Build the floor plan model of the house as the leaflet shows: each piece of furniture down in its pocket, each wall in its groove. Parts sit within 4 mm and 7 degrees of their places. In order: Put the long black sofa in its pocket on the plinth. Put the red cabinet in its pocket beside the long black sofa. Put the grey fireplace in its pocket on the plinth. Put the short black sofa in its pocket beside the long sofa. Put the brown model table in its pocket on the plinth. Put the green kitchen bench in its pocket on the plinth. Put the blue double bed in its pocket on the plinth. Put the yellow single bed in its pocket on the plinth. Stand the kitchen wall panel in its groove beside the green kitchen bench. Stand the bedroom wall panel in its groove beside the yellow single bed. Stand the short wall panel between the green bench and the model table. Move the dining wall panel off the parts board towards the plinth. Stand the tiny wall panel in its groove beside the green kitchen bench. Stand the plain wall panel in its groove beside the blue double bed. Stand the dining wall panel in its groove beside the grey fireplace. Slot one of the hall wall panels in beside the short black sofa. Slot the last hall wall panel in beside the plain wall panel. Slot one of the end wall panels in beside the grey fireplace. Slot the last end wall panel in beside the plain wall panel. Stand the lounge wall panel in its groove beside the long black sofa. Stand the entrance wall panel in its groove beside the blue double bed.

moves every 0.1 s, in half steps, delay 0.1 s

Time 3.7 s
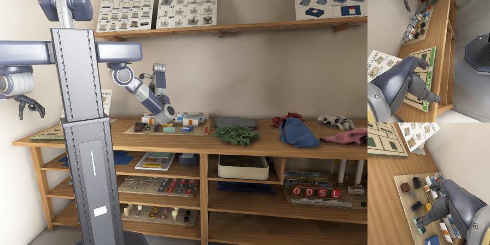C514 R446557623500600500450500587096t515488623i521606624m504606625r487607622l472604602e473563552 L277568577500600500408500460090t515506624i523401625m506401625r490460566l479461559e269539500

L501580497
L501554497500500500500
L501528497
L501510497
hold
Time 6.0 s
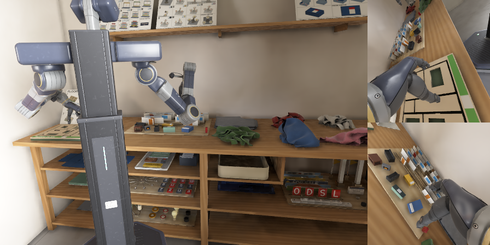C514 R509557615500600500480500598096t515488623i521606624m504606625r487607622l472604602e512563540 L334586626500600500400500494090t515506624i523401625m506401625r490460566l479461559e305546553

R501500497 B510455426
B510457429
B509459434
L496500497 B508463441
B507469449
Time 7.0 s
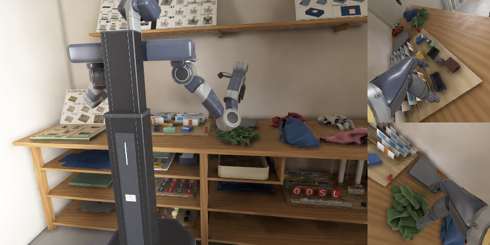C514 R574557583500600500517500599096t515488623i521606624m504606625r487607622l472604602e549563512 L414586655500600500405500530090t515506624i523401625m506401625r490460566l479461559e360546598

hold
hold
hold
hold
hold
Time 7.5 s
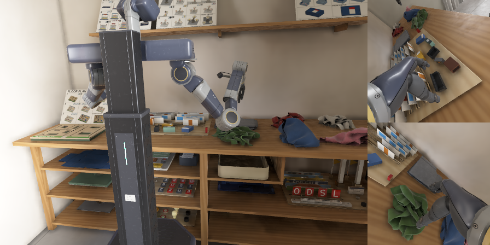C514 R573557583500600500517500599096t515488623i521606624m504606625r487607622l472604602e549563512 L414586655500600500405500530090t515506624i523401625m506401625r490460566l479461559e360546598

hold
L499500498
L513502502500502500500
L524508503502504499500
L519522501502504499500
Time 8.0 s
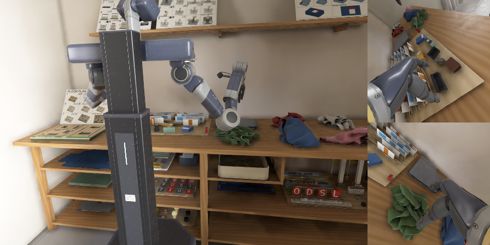C514 R573557583500600500517500599096t515488623i521606624m504606625r487607622l472604602e549563512 L416587656500600500405500531090t515506624i523401625m506401625r490460566l479461559e361546599

L504536500
L499544498
L499546498
L499548498
L499544498
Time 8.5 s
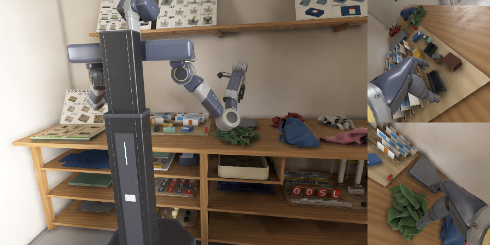C514 R573557583500600500517500599096t515488623i521606624m504606625r487607622l472604602e549563512 L417598656500600500405500532090t515506624i523401625m506401625r490460566l479461559e364549598

L499532498
L499520498
hold
hold
Lt500495500i500504500m500504500
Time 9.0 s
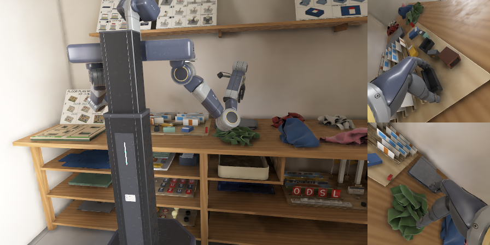C514 R573557583500600500517500599096t515488623i521606624m504606625r487607622l472604602e549563512 L418605656500600500405500532090t515506624i523401625m506401625r490460566l479461559e366552598

Lt500494500i500505500m500505500
L499500498t500494500i500505500m500505500
Lt500494500i500504500m500505500
Lt500494500i500505500m501505500
Lt500494500i500505500m501505500
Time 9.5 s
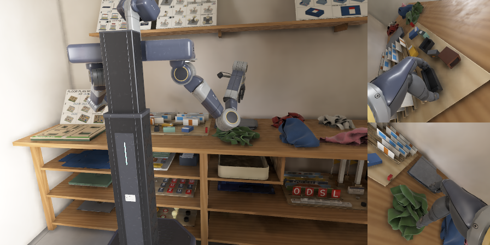C514 R573557583500600500517500599096t515488623i521606624m504606625r487607622l472604602e549563512 L418605656500600500405500532075t515498624i523407625m506407625r490460566l479461559e366552598

Lt500499500i501500500m500501500
Lt500491501i500503501m500503500r500500499
Lt501482500i499507501m500507500r500500497l500500498
Lt501475499i499511500m500511499
Lt501477499i499511500r500500497l501500497
Li499512500m499512499r500500497
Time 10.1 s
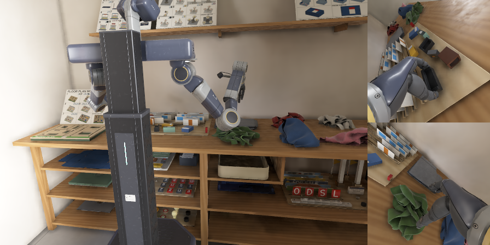C514 R573557583500600500517500599096t515488623i521606624m504606625r487607622l472604602e549563512 L418605656500600500405500532071t515495625i523409626m506409625r490460564l479461557e366552598

Lr500500497l501499497
Lt501478498r500500497
hold
L497496499i500511500m500511499r500499497l500500498
L497482499
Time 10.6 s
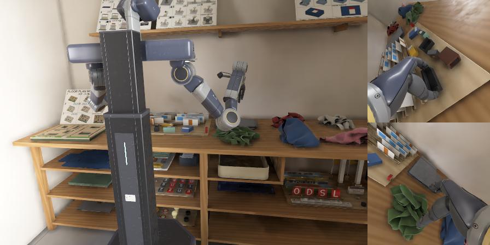C514 R573557583500600500517500599096t515488623i521606624m504606625r487607622l472604602e549563512 L418605656500600500405500532070t515495625i523409626m506409625r490460560l479460554e366552598

L499464498e490484507
L499436498r500499498l500499499e485476510
L498416496500498500500e485474510
L492428498498484501500e479484500
L484450499498470501500r499499499l500499499
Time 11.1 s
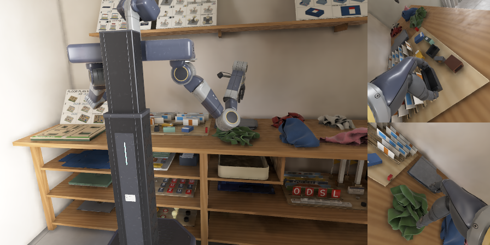C514 R573557583500600500517500599096t515488623i521606624m504606625r487607622l472604602e549563512 L417590656500600500405500530070t515495624i524409625m506409625r490459557l479459552e363548599

L467466502498464501500
L452474503498462501500
L434482503498462501500
L423488504497462499500
L428494504497462499500e469504467
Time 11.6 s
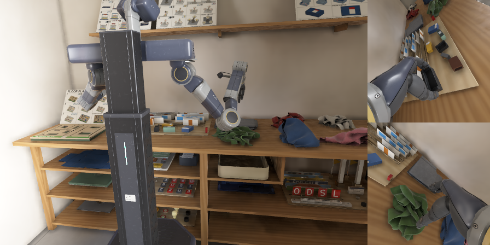C514 R573557583500600500517500599096t515488623i521606624m504606625r487607622l472604602e549563512 L404582657499600498400499495070t515495624i524409625m506409625r490458556l478458551e354549592

L438498503498464501500
L443500503498464501500
L443498503498464501500
L443498503496462502500
L443500503498462501500
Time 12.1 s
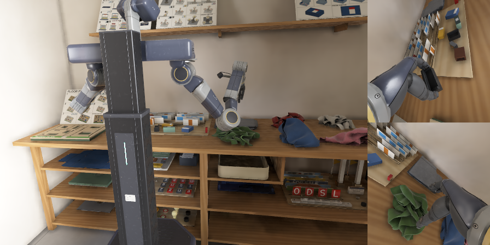C514 R573557583500600500517500599096t515488623i521606624m504606625r487607622l472604602e549563512 L387582659500600496408498460070t515495624i524409625m506409625r490458556l478458551e347551583

L443500503498464501500
L443498503497464499500e484500474
L445498502499462498500
L445498502500462500500
L445498502498464501500
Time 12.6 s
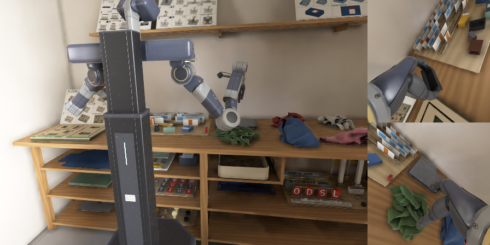C514 R573557583500600500517500599096t515488623i521606624m504606625r487607622l472604602e549563512 L371582660503600494429498430070t515495624i524409625m506409625r490458556l478458551e344553575

L443498503497464499500
L443498503499464498500
L443498503499462498500
L443498503497462499500
L442500501497464499500e491496487
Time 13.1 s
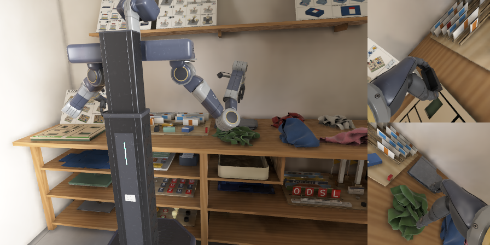C514 R573557583500600500517500599096t515488623i521606624m504606625r487607622l472604602e549563512 L356582662506600493459497409070t515495624i524409625m506409625r490458556l478458551e342554570

L445498502500464500500e491496487
L445498502500462500500e494498489
L445498502499462498500e494496494
L443498503499464498500
L443498503499464498500
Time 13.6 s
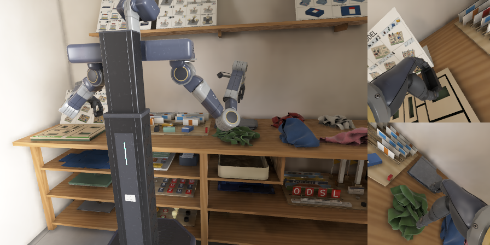C514 R573557583500600500517500599096t515488623i521606624m504606625r487607622l472604602e549563512 L340582663510599495493495400070t515495624i524409625m506409625r490458556l478458551e340553567

L445498502499462498500
L444498500500462500500
L444498500502464499500
L445498502501464497500
L445498502499462498500
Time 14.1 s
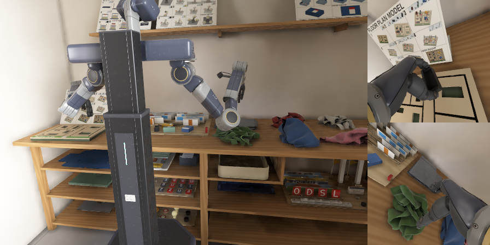C514 R573557583500600500517500599096t515488623i521606624m504606625r487607622l472604602e549563512 L324582664514599499529495404070t515495624i524409625m506409625r490458556l478458551e339552567

L445498502500462500500e492486506
L445498502502464499500
L444498500502464499500
L442498501501462497500
L434498503501462497500
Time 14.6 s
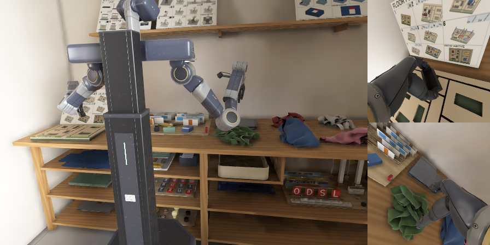C514 R573557583500600500517500599096t515488623i521606624m504606625r487607622l472604602e549563512 L308582665515599504561494421070t515495624i524409625m506409625r490458556l478458551e338549569

L428498504502464499500
L427502503502464499500
L433504502502462499500
L451508501502464499500
L469510501500468500500
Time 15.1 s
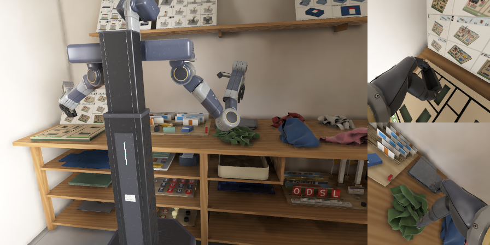C514 R573557583500600500517500599096t515488623i521606624m504606625r487607622l472604602e549563512 L289583667515598510585492448070t515495624i524409625m506409625r490458556l478458551e337542576

L484508499501476502500e499488512
L494506497501484502500
L498502496501492502500
hold
L502498499500500500500
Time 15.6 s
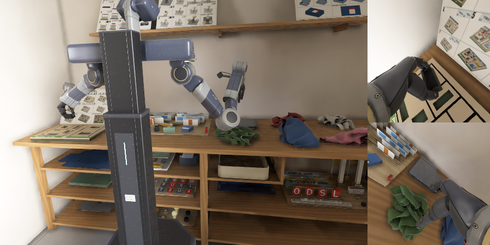C514 R573557583500600500517500599096t515488623i521606624m504606625r487607622l472604602e549563512 L285585667513598513592493463070t515495624i524409625m506409625r490458556l478458551e338540579

hold
B500499501
B499493510
B497482527
B496471544
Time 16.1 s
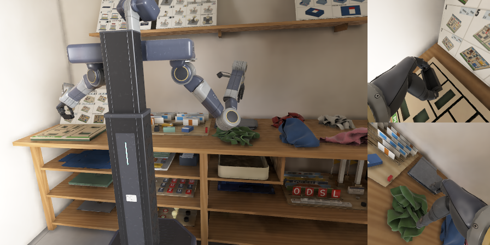C514 R572557586500600500514500599096t515488623i521606624m504606625r487607622l472604602e550563512 L284586663513598513593492465070t515495624i524409625m506409625r490458556l478458551e338540578

B496463555
B496461558
B496464554
B497471543
B498482528
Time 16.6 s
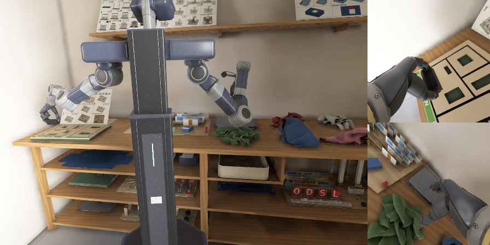C514 R576557606500600500494500600096t515488623i521606624m504606625r487607622l472604602e567563529 L278585623510598516599493484070t515495624i524409625m506409625r490458556l478458551e346540551

hold
hold
hold
hold
hold
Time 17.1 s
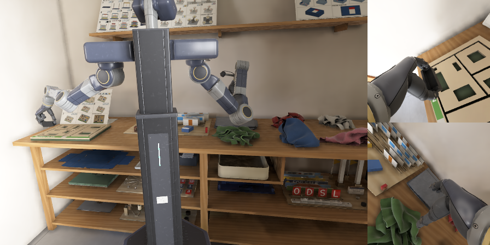C514 R575557609500600500491500600096t515488623i521606624m504606625r487607622l472604602e571563534 L276586617510598516599492487070t515495624i524409625m506409625r490458556l478458551e349540545

hold
hold
hold
L499502516496502505500
L500504530492502506500
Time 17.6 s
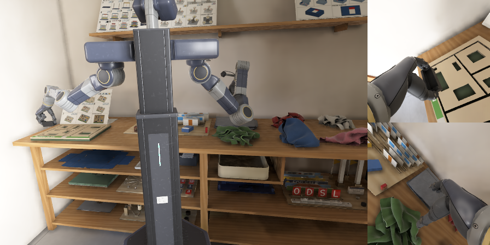C514 R575557609500600500491500600096t515488623i521606624m504606625r487607622l472604602e571563534 L276585617509598516599493487070t515495624i524409625m506409625r490458556l478458551e349540545

L501504522494502506500
L501508506
L501512497
L500518496
L501532497
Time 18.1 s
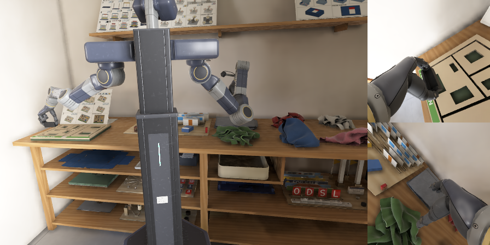C514 R575557609500600500491500600096t515488623i521606624m504606625r487607622l472604602e571563534 L276589621506599512599496486070t515495624i524409625m506409625r490458556l478458551e350539551

L502544499
L502544499
L500534500
L501522497
L501512497
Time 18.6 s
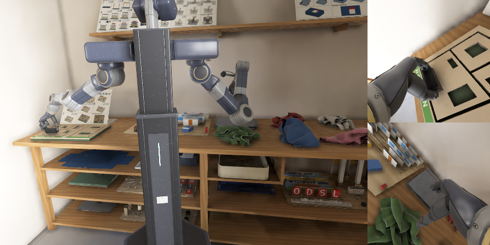C514 R575557609500600500491500600096t515488623i521606624m504606625r487607622l472604602e571563534 L276599621506599512599495486070t515495624i524409625m506409625r490458556l478458551e352540553

L501506497
L499500498
L494498494
L491498491498500501500
L495502496490500507500
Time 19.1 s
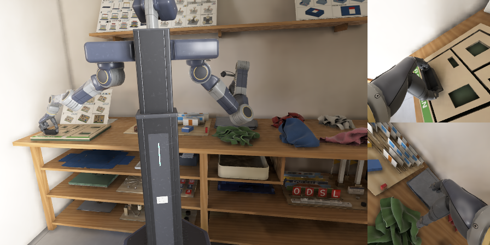C514 R575557609500600500491500600096t515488623i521606624m504606625r487607622l472604602e571563534 L275601620506599511599496486070t515495624i524410625m506410625r490458556l478458551e352540554

L502504504481500512500
L506506506478500514500t499477499m501510499r500499499
L506508506481500512500
L506508503490500507500
L505506502
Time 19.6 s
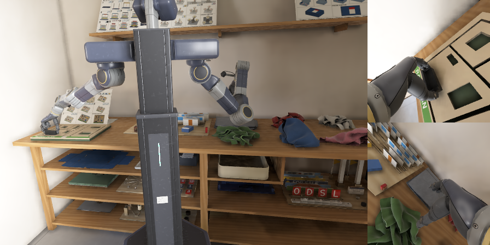C514 R575557609500600500491500600096t515488623i521606624m504606625r487607622l472604602e571563534 L275603621496600496599503486070t515496624i524410625m507410625r490457556l478458551e355538560

hold
hold
Lt502477499m499510499
hold
L501498497500500500500
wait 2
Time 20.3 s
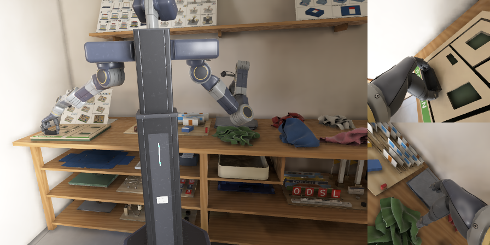C514 R575557609500600500491500600096t515488623i521606624m504606625r487607622l472604602e571563534 L275603621496600496599504486070t514495624i524410625m506410625r490457556l478458551e355538561

hold
L502500499t502480499i499509500m500509499
Lt501492500i500504500m500504500
Lt500501500i500499500m500499500
Lt500502500i500498500m500498500
Lt500503500i500497500m500497500
Lt500503500i500497500m500497500
hold
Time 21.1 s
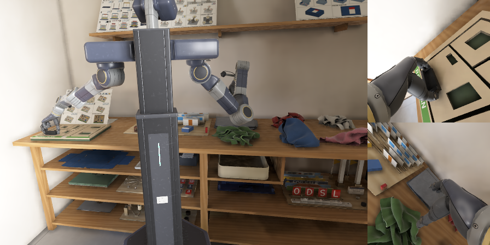C514 R575557609500600500491500600096t515488623i521606624m504606625r487607622l472604602e571563534 L276603622496600496599504486079t514499624i524406625m506406625r490457556l478458551e355538561

Lt500502500m500499500r500502504l500501504
L501496497r500501504l500501503
L502484499t501501500r500502507l501502506
L504466500t501497500i500503500m500502500r500501507l501502506
L507438501500506500500t501489500i500512500m500511500r500501506l501501505
L512418501500514500500t500488500i500513500m500512500
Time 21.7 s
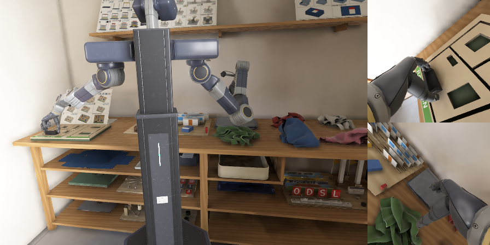C514 R575557609500600500491500600096t515488623i521606624m504606625r487607622l472604602e571563534 L276598622496600496599504485077t515499624i524407625m506406625r490460564l479461558e353538557

L544426511500524500500t500488500i500512500m500512500
L583450524499532498500t500489500i500512500m500512500
L605476532499534498500t500490500i500512500m500512500e505534463
L614492537499534498500t500491500i500510500m500511500e510534472
L617500538501538497500t500492500i500505500m500505500e514534479
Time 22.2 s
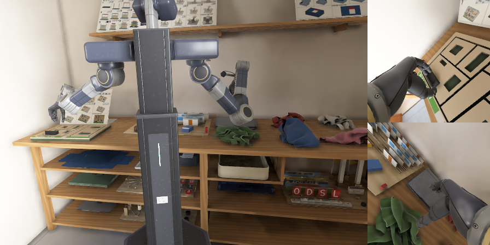C514 R575557609500600500491500600096t515488623i521606624m504606625r487607622l472604602e571563534 L295584628494600497592504460039t515481624i524428625m506427626r490460566l479461560e353546546

L616500536501540497500t500497500i500503500m500503500e515530485
L617500533499540498500t500497500i500501500e516526492
L619502532499542498500t500498499i500503499m500504499r500500499e515522494
L618502530501542497500t500499500i501500500m500501500r501500500e513518500
L617500529501542497500i500499500r500500501e513516502
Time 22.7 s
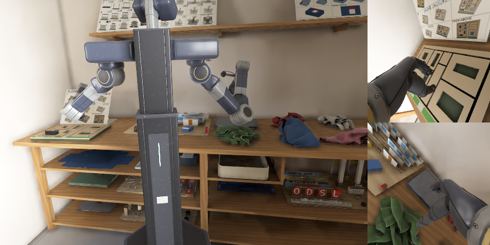C514 R575557609500600500491500600096t515488623i521606624m504606625r487607622l472604602e571563534 L324584637494600499573503431028t515475624i524432625m506432625r490460566l479461560e356552543

L616500527499542498500r500500501e513514507
L617500524499542498500e513510511
L618500521501542497500e511508512
L614498519501542497500e508504516
L615500516499542498500e511504521
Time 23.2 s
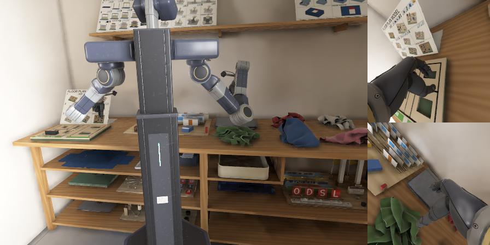C514 R575557609500600500491500600096t515488623i521606624m504606625r487607622l472604602e571563534 L357584644495600501540503408028t515475624i524431625m506432625r490460567l479461560e359556545

L615500512499540498500e510502524
L616500509499540498500e511500526
L614498505499542498500e512498527
L615498503499542498500e511498530
L614498501501540497500e513496534
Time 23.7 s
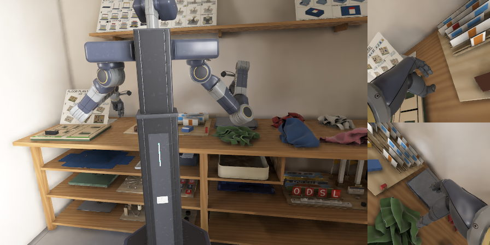C514 R576557609500600500491500600096t515488623i521606624m504606625r487607622l472604602e571563534 L389584648497600502500502400028t515475624i524431625m506432625r490460567l479461560e362556551

L614498496501540497500e516496535
L613500492499542498500e518494538
L614500489499542498500e522492541
L613498487499542498500e525492543
L613498483499542498500e528490544
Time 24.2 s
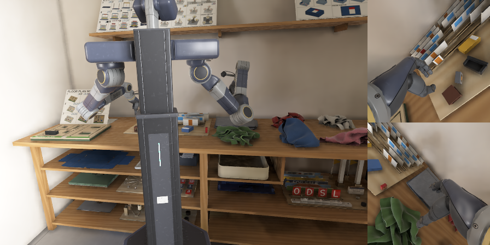C514 R576557609500600500491500600096t515488623i521606624m504606625r487607622l472604602e571563534 L425584646499600502457501410028t515475624i524431625m506432625r490460567l479461560e369554564

L614498480499540498500e532490547
L614498476499540498500e536490547
L613500474499540498500e540488546
L612498472502542499500e545486546
L612498468500542500500e552486547
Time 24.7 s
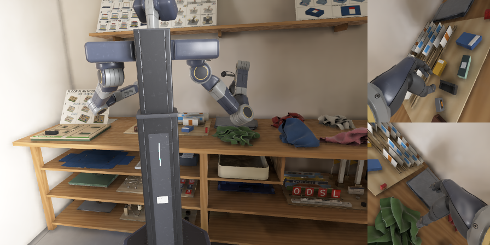C514 R576557609500600500491500600096t515488623i521606624m504606625r487607622l472604602e571563534 L454584641500600501428500430028t515475624i524431625m506432625r490460567l479461560e377551575

L613498465499540498500e560486545
L613498465499540498500e565484542
L611498462499542498500e571482539
L610498460499542498500e578482536
L612498459502540499500e585482532
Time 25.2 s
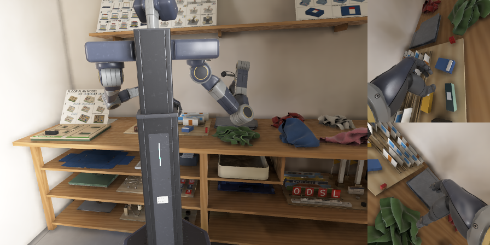C514 R576557609500600500491500600096t515488623i521606624m504606625r487607622l472604602e571563534 L486584632500600500406500465028t515475624i524431625m506432625r490460567l479461560e394547587

L611498457502540499500e591480526
L610498455499538498500e598478518
L610498455499534498500e602478509
L604504456502532499500e604480499
L594510459502530499500e602480491
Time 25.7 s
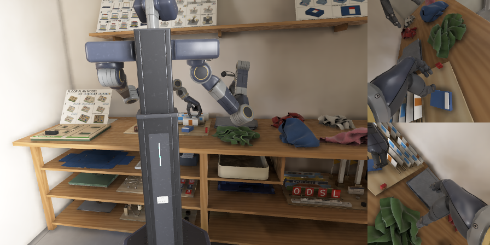C514 R576557609500600500491500600096t515488623i521606624m504606625r487607622l472604602e571563534 L521584619500600500400500505028t515475624i524431625m506432625r490460567l479461560e427539593

L565512473499526498500
L529512487499518498500
L504508495501510497500
hold
L496500497500500500500
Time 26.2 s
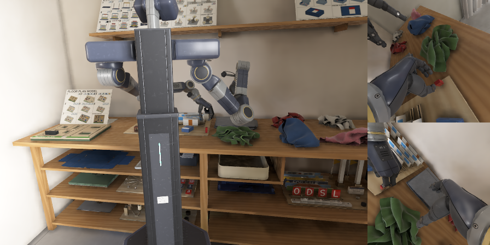C514 R576557609500600500491500600096t515488623i521606624m504606625r487607622l472604602e571563534 L533587614500600500403500523028t515475624i524431625m506432625r490460567l479461560e438537591

hold
hold
L502514499500496500500
L507534501502492499500
L506546499
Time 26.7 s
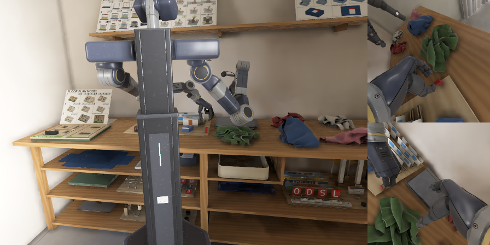C514 R576557609500600500491500600096t515488623i521606624m504606625r487607622l472604602e571563534 L533589614500600499402500522028t515475624i524431625m506432625r490460567l479461560e438538591

L502546499501498502500
L498536496
L498524496
L499518498
L499518498
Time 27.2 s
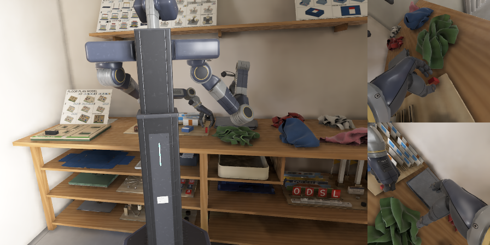C514 R576557609500600500491500600096t515488623i521606624m504606625r487607622l472604602e571563534 L534600614499600500402499519028t515475624i524431625m506432625r490460567l479461560e441542588

hold
L496502497
Lt500497500i500502500m500503500
Lt500495500i500504500m500505500
L499498498t500495500i500504500m500505500
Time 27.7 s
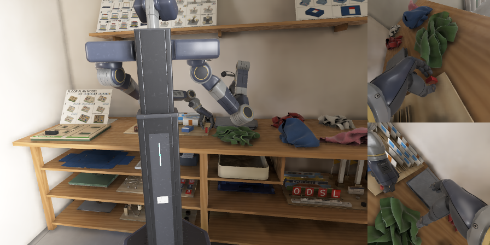C514 R576557609500600500491500600096t515488623i521606624m504606625r487607622l472604602e571563534 L534602614499600500402499519026t515474624i524432625m506433626r490460567l479461560e441543587

Lt500495500i500504500m500506500
Lt500496500i500504500m500505500
Lt500496500i500504500m500506500
Lt500496500i500504500m500506500
Lt500498500i500505500m500501500
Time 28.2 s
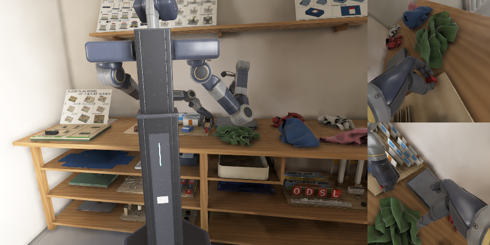C514 R576557609500600500491500600096t515488623i521606624m504606625r487607622l472604602e571563534 L534602614499600500402499519013t515468625i524438625m506441626r490460567l479461560e441543587

Lt499500500i500505500m500500499
Lt500495498i500501499m500504498r500500499
Lt501486496i499503498m499508497r500500497l500500498
Lt503478492i498506497m499511495
Lt503477492i498509497m499512495r500500497l501500497
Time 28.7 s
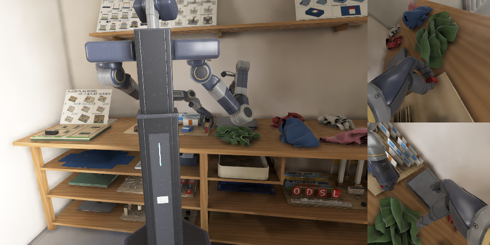C514 R576557609500600500491500600096t515488623i521606624m504606625r487607622l472604602e571563534 L534602614499600500402499519010t515467624i524441625m506443626r490460565l479461559e441543587

Lr500500497
Lt502479492r500500497l501499497
Lt501479492r500500497
Li499510496r500500497l500500498
Ll500500498
